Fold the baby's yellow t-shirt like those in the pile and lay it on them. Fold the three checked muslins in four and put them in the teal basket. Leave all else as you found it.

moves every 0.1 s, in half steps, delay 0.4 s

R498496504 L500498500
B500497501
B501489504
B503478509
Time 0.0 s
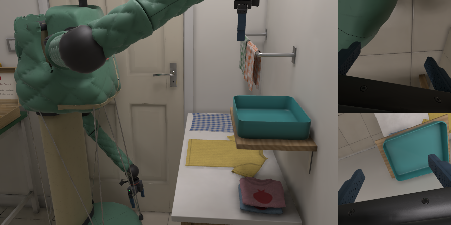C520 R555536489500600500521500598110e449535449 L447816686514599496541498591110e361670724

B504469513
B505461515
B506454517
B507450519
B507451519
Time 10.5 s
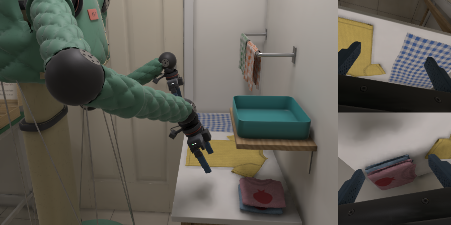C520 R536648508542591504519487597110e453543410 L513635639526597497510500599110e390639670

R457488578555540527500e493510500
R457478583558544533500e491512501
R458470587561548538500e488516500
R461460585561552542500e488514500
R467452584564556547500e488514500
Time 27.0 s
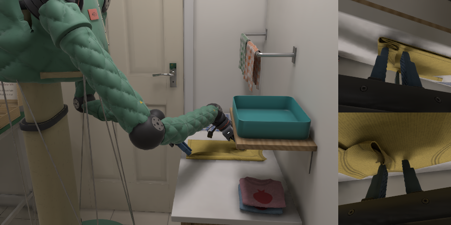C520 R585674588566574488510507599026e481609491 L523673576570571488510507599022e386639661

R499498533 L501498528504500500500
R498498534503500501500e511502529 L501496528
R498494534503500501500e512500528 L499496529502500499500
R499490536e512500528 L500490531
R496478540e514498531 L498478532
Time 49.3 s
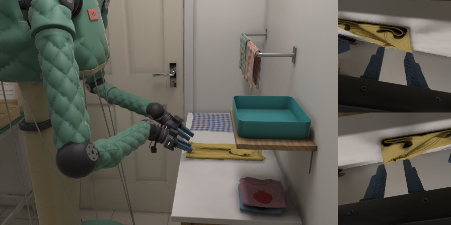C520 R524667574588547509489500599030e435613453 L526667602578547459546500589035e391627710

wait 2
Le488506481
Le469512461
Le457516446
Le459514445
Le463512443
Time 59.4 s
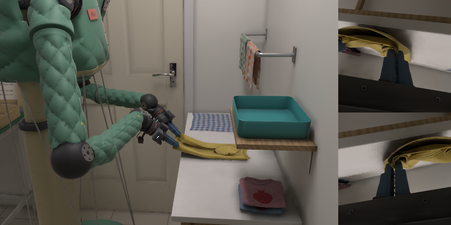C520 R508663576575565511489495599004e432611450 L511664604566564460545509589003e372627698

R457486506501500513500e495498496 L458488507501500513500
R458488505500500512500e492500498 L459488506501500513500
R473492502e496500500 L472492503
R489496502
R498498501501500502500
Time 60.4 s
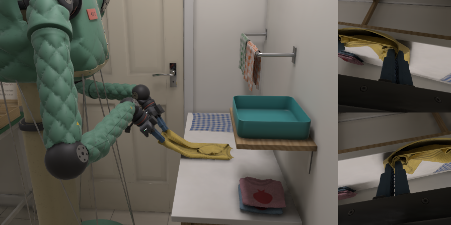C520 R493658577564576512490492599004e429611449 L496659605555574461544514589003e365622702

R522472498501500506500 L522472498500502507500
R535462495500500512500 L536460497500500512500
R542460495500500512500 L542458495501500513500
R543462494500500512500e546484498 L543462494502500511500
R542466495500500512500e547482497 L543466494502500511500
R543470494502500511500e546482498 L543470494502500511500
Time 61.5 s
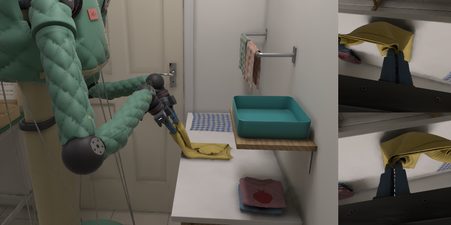C520 R507647575554583513492490599004e442606448 L510647604545581462542518589003e387631698

R552490494501500509500e535486504 L553488495501500509500
R551494492501500509500e534486505 L552494494501500509500
R552500494501500506500e532488506 L552500494501500506500
R554506492501500506500e529490508 L554508492500500504500
R555512494500500504500e528492511 L555512494500500504500
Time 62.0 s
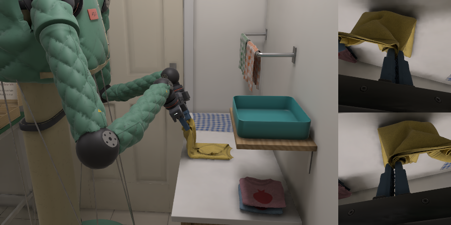C520 R522643573547587514493488599004e452602449 L524643602538585463540521589003e406636692

R552518494500500504500e526494512 L553514495500500504500
R552520494500500504500e525496513 L552518494500500504500
R548520494500500504500e522496512 L546520495500500504500
R543522494e520498513 L542522495500500504500
R539526495501500502500 L540526496499500503500
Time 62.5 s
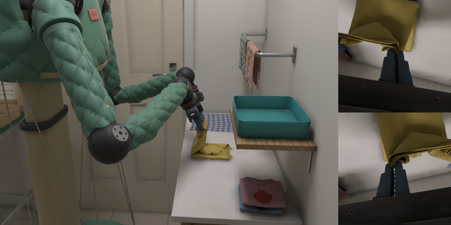C520 R536644571541590514494487599004e460599450 L539644599532587464539523589003e422637686

R536528497501500502500 L537530496
R535532495 L536532497
R533534496 L531534497
R530534496500500500500 L528534497501500502500
R524532497 L524532497
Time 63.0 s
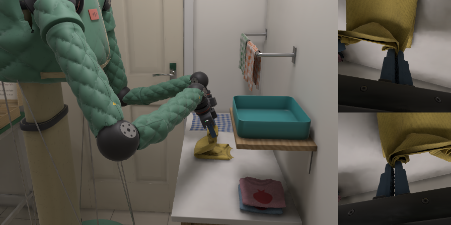C520 R549651569537592515494487599004e465599453 L552651598528589464538524589003e433637681

R520532497 L522532498
R516528499500500500500 L516530499
R513526499 L513526499
R511526498e512500512 L512524500
R508526497 L510524501
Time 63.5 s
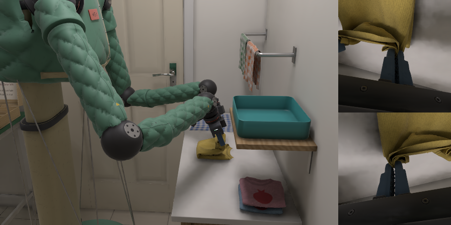C520 R558661568536592515494486599004e466600457 L561661596527589464538524589003e439637678

R506518499 L506518501
hold
L498498501
hold
L498498501
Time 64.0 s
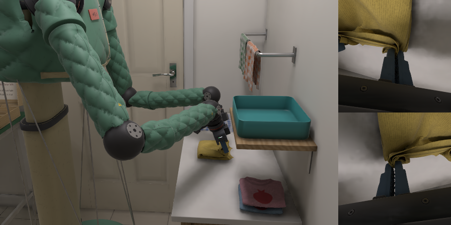C520 R562669567536592515494486599004e467601459 L565669596527589464538524589003e440637677

hold
hold
L501498502
hold
hold
hold
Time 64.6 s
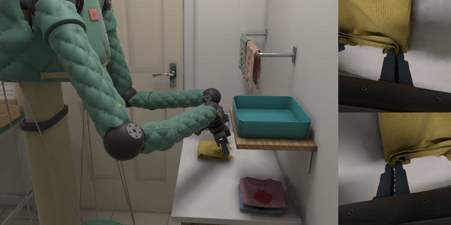C520 R562670567536592515494486599004e467602459 L565670596528589464538524589003e440637677

R488480503 L488480503
R477462505 L476462503
R470452504 L468454506
R469456503 L466458507498500501500
R467460504 L465460505
R466464507 L465462505
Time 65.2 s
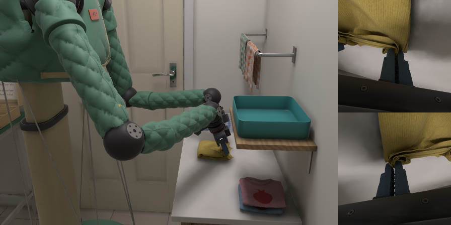C520 R562669567536592515494486599004e467602459 L565669596528589464538524589003e440637677

R462468507499500503500 L461466505
R458468507 L453468508501500502500
R450470507499500503500e495494489 L447470509499500503500
R449472508500500504500 L447470509499500503500
R453474508 L449476508500500504500
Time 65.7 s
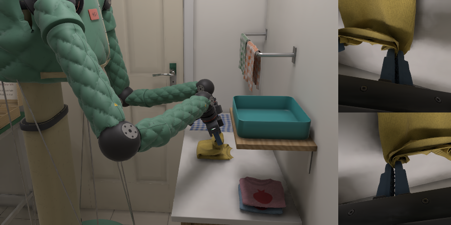C520 R554658568537592515494486599004e465600455 L556658597528589464537525589003e435637680

R462480507500500504500 L459482506
R479492504 L479492504500500504500e497502495
R501502502500500504500 L498502501500500504500e510502486
R518514498500498504500 L515514498500500504500
R528522497500500504500 L525524499500500504500
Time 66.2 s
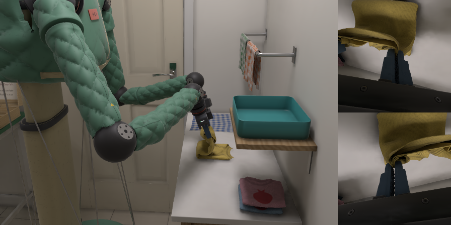C520 R542651570534593515495486599004e462599452 L544651599526590464537525590003e428637684

R531530497500500504500 L531530497500500504500
R531532497500500504500 L531530497500500504500
R527530498 L524528497500500504500
R522526498501500502500 L518526498499500503500
R518524498499500503500e515500512 L515524498499500503500
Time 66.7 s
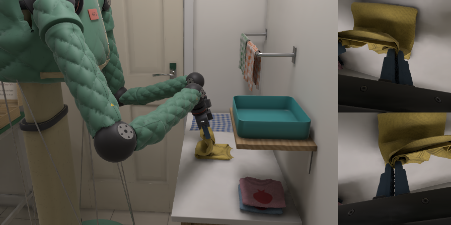C520 R543653570530594515495485599004e463600453 L544653599522591465536526590003e429638682

R515524498500500504500e515500512 L513526499
R513524499e512502512 L513526499499500503500
R512526497 L512526500
R511524498501500502500 L509524499499500503500
R508522497 L506522499
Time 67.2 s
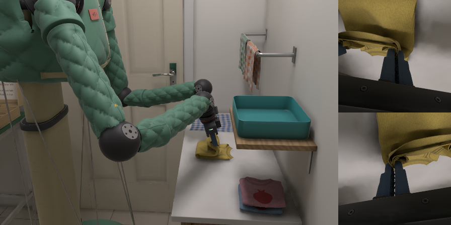C520 R550661569527595515496485599004e465601456 L551661598519592465535527590003e434638680

R504512500 L503512501
R500504500498500501500
hold
hold
R506490501501500497500 L507492500501500502500
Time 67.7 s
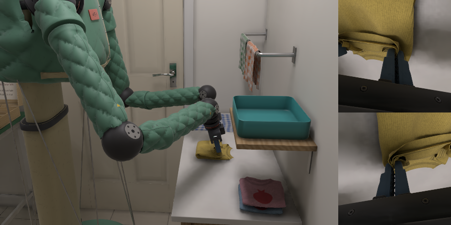C520 R554668568525595516496484599004e466602458 L554669597517592465534528590003e436638678

R514486501500500493500 L516486499500500504500
R518486498500500493500 L521488499500500504500
R516490499499500494500 L518494498500500504500
R513494499497500492500 L516496499500500504500
R512500500499500491500 L516498499500500504500
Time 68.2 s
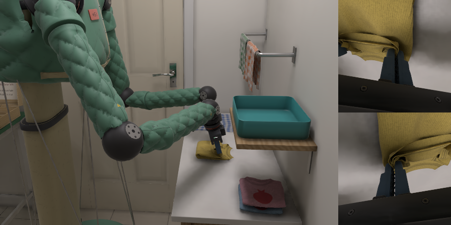C520 R555669568525595516496485599004e467602459 L555669597516592465534528590003e437638678

R512506500499500491500 L513506499500500504500
R512508500499500494510 L511510498500500504510
R507504500500500496505 L507504500499500503505
hold
L499498503
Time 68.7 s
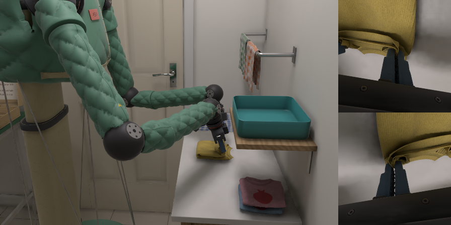C520 R559667568532594515495486599004e467602459 L560668596512593465533529590003e444637676

R497498502500500500497
hold
R498498501500500500510 L498498501500500500508
hold
L498496501
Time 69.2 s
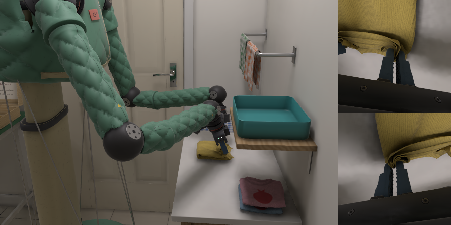C520 R561669567535593515495486599008e467602459 L562669596510593465532530590006e446636674

hold
hold
hold
hold
hold
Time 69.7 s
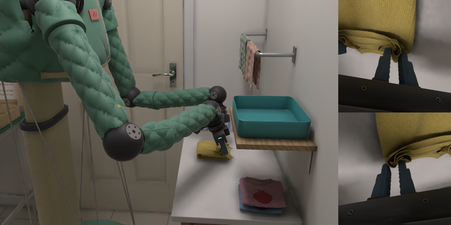C520 R561669567534593515495486599015e467602459 L562669596510593465532530590014e446636674

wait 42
R498496501500500500507 L498498501500500500507
hold
R497496499 L497496502
hold
R498494501499500498503 L499494503499500498504
R498486501500500496500 L499486503500500493500
R497474499499500491503 L498474504499500487500
R494464499498500489500 L495464503498500485500
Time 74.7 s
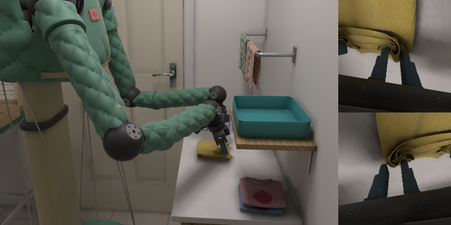C520 R561669567534593515495486599022e467602459 L562669596510593466532530590021e446636674

R490460499498500489500e503490489 L492458503498500482504
R485470502498500489500 L486468504497500480500
R479482504498500489504 L480482505496500479500
R465490508500500488500 L468490508498500478500
R450492507499500487500 L453492508497500476504
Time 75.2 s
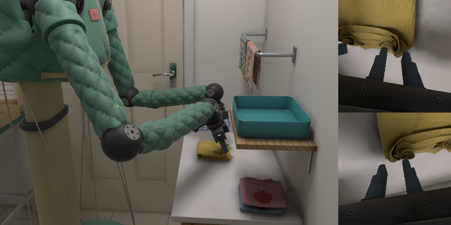C520 R561664567539591514494487599028e465602457 L562665597517592465535528590025e443637677

R437494508499500487500 L440492509497500476500
R431494510498500489500 L435494509497500476500
R454496510499500494500e480506494 L457496506498500485500
L485498502499500494500
R503500501 L501500502
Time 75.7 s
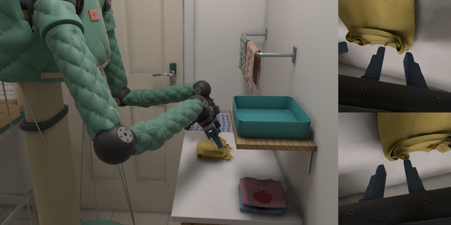C520 R553660568548587513493489599032e460602454 L555660598534586463539522589033e430638683

R503500501500500500500
hold
R496496500
hold
R496496500 L496496500
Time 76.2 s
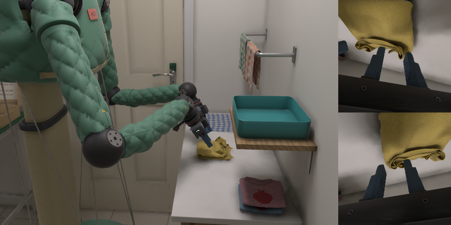C520 R544659569553584513492490599032e455604452 L546659599544581462542519589033e418637687

R496498500 L496496500
hold
R497498499
hold
hold
